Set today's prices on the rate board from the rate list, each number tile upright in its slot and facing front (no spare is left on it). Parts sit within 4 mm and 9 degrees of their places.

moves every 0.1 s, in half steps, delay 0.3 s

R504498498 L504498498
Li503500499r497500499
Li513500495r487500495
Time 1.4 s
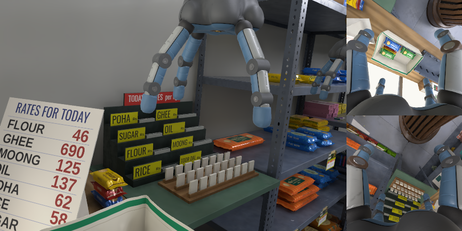C511 R641517469500600500411500454195t500390679i609500679m500609679r391500679e737452511 L516514360500600500589500546195t500610679i610500679m500390679r390500679e578438443

Li523500489r477500489
Li529500483r471500483
Li523500484r477500484
Li514500489r486500489
Li507500494r493500494
hold
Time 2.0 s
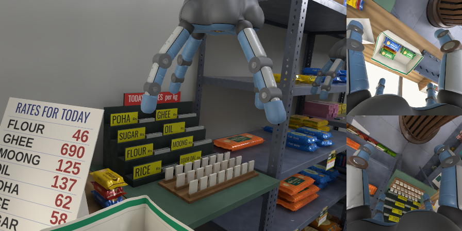C511 R641517469500600500411500454195t500390679i609500679m500609679r391500679e737452511 L516514360500600500589500546195t500610679i635500666m500390679r365500666e578438443

L502498500
L490496498502508500500i501500499r499500499
L470494495502520502500
L450494493504536502500
L438492490506552504500
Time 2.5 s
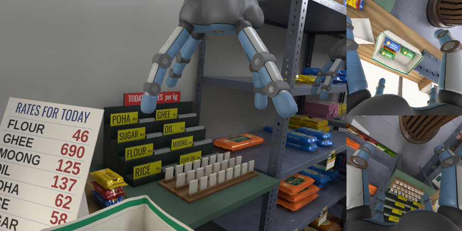C511 R641517469500600500411500454195t500390679i609500679m500609679r391500679e737452511 L516514360500600500589500545195t500610679i645500658m500390679r355500658e578438443

L434492488506566506500e467508451
L436492490508576506500e469506449
R504500500 L438490492508580508500e471508447
L440490490508580510500e471506447
L440492490508580512500e471504445
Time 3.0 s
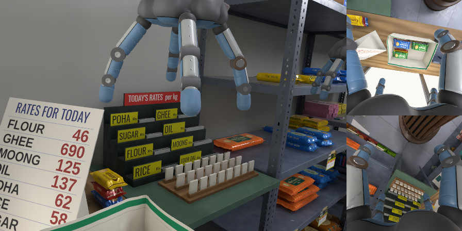C511 R641517469500600500411500454195t500390679i609500679m500609679r391500679e737452511 L500513358499600505600501500195t500610679i646500657m500390679r354500657e572440433

L438492490508580514500e471500443
L438492490508580516500e469496443
L438490490508580516500e467492443
L438490492506580518500e467488443
L438490492505580520500e470484441
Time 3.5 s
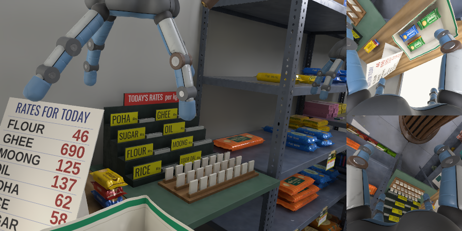C511 R641517469500600500411500454195t500390679i609500679m500609679r391500679e737452511 L482511356498599513571511430195t500610679i646500657m500390679r354500657e563441417

L438490490505578522500e468480439
L440490490505578522500e466476437
L436490490505574522500e464466433
L428488490505566522500
L434488490504552518500
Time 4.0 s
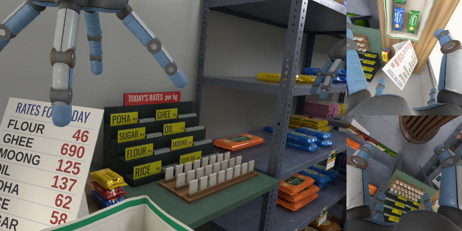C511 R641518469500600500411500454195t500390679i609500679m500609679r391500679e737452511 L464510354496598521499521402195t500610679i646500657m500390679r354500657e554437400

L448490493502536514500
L468492495502520510500
R504498500
hold
L504494502
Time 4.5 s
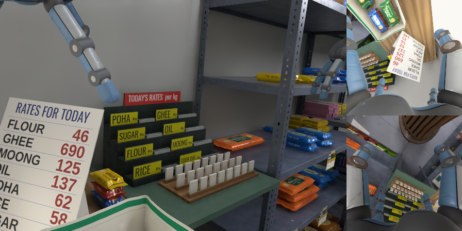C511 R641517469500600500411500454195t500390679i609500679m500609679r391500679e737451511 L447509353496596527449521417195t500610679i646500657m500390679r354500657e544426381

hold
hold
hold
L506496496
L508494498
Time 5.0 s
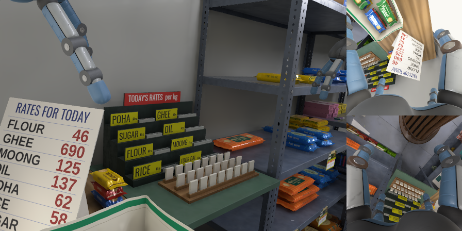C511 R641517469500600500411500454195t500390679i609500679m500609679r391500679e737451511 L446508353494596527448520417195t500610679i646500657m500390679r354500657e544424379

hold
hold
hold
hold
L504496496
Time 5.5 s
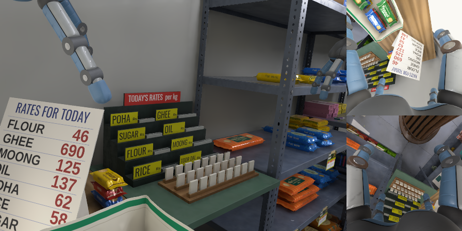C511 R641517469500600500411500454195t500390679i609500679m500609679r391500679e737451511 L447508352494596527448520417195t500610679i646500657m500390679r354500657e544425380

L504496494498500502500
L504492490
L504490486498502502500
L505486480496502502500e500502484
L507486480e506508482
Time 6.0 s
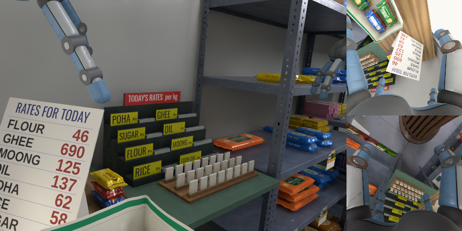C511 R641517469500600500411500454195t500390679i609500679m500609679r391500679e737451511 L447508352493596526447519417195t500610679i646500657m500390679r354500657e544425380

L507484478496502502500e504510482
L505482478494502502500e506510482
L505480480494504502500e509508480
L506480482494506504500e508510482
L506478488494508504500e510514484
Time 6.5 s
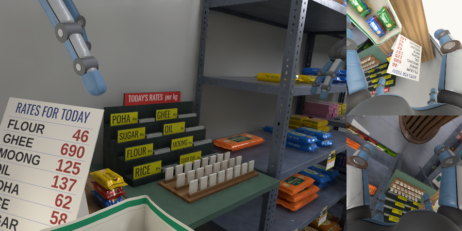C511 R641517469500600500411500454195t500390679i609500679m500609679r391500679e737452511 L447504346492597523446515417195t500610679i646500657m500390679r354500657e545428378

L506480494494508504500e510516482
L506478500494510504500e510516482
L510482508494512502500e512516484
L512484514496514502500e512518484
L513488524496514500500e514518484
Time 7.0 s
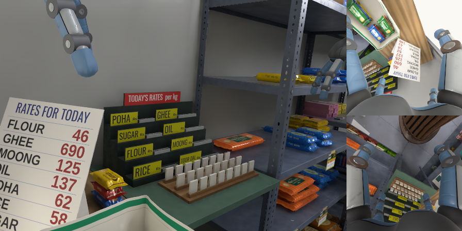C511 R641517469500600500411500454195t500390679i609500679m500609679r391500679e737452511 L447499343491598516440508420195t500610679i646500657m500390679r354500657e549433374

L515492532496516500500e514518486
L519496541498518500500e516518488
L523500547500520498500e516518488
L527502553500520496500e514518490
L529508557500520496500e516518492
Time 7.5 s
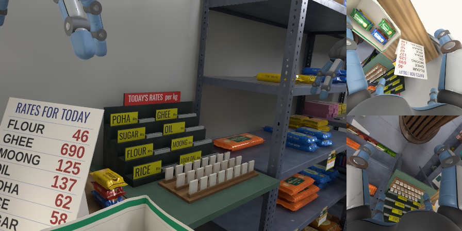C511 R641517469500600500411500454195t500390679i609500679m500609679r391500679e737452511 L450496350492599512429503429195t500610679i646500657m500390679r354500657e554440371

L533510557500520496500e516516492
L535512557502520494500e514514494
L537514555502518494500e512512496
L537514553502518494500e512512496
L537514549502516494500e510510496
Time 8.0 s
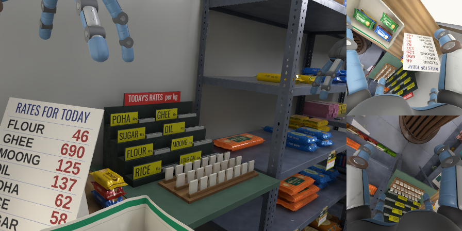C511 R641517469500600500411500454195t500390679i609500679m500609679r391500679e737452511 L457499365498599511417504444195t500610679i646500657m500390679r354500657e560447369

L535514543502514494500e508508498
L531510539502512494500e506504500
L527508531502510494500e504502500
L523508523502508496500e502502500
L518504514502506498500
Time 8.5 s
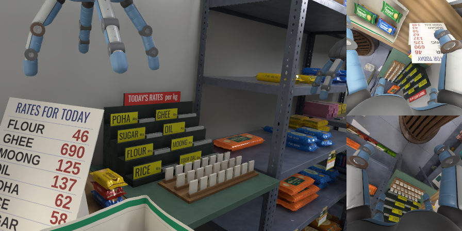C511 R641517469500600500411500454195t500390679i609500679m500609679r391500679e737452511 L466503379505599511410509458195t500610679i646500657m500390679r354500657e565452368

L510500506
hold
hold
hold
L502496500
